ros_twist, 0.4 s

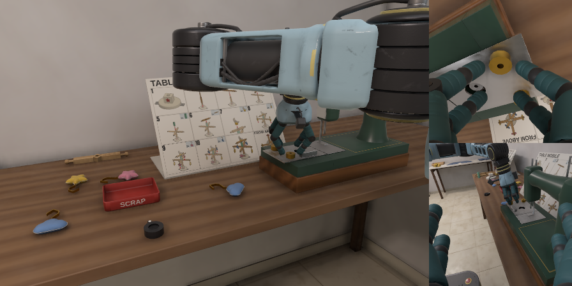R 368 -337 265, 19 98 -7, 98 -20 -9, 112, tips 19 -66 131, 19 66 131, -19 66 131, -19 -66 131. L 502 82 102, 23 -9 -97, 38 93 0, 29, tips 19 22 131, 19 -23 131, -19 -22 131, -19 22 131. Camera -162 516 370, 90 -31 -31, -33 -94 -2

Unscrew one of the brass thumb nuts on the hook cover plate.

right_twist: {linear: {x: 0.000, y: 0.000, z: 0.000}, angular: {x: 0.00, y: 0.00, z: 0.00}}
right_gripper: {position: 0.112}
right_thumb: {thumb_x: 0.000, thumb_y: 0.000, thumb_z: 0.000}
right_index: {index_x: 0.000, index_y: 0.000, index_z: 0.000}
right_middle: {middle_x: 0.000, middle_y: 0.000, middle_z: 0.000}
right_ring: {ring_x: 0.000, ring_y: 0.000, ring_z: 0.000}
left_twist: {linear: {x: -0.031, y: -0.017, z: -0.010}, angular: {x: 0.00, y: 0.00, z: -2.15}}
left_gripper: {position: 0.020}
left_thumb: {thumb_x: 0.000, thumb_y: -0.013, thumb_z: 0.000}
left_index: {index_x: 0.000, index_y: 0.012, index_z: 0.000}
left_middle: {middle_x: 0.000, middle_y: 0.011, middle_z: 0.000}
left_ring: {ring_x: 0.000, ring_y: -0.011, ring_z: 0.000}
